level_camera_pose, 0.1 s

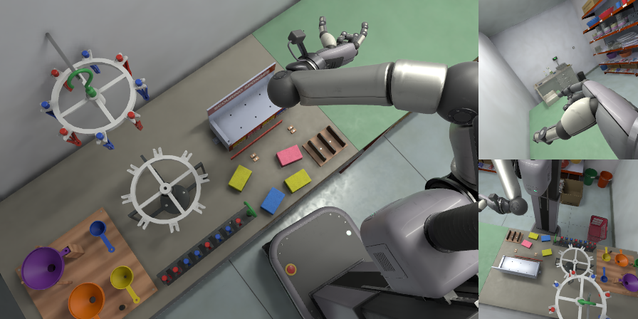R 214 642 483, 18 16 97, 98 -2 -17, 50, tips 13 -3 104, 13 82 105, 5 37 63, -9 34 56. Base. Camera 1092, 0 96 29, 100 0 0
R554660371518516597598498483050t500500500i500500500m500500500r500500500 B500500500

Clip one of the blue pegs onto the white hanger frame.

R553670368510525596599496491033t500513500i500487500
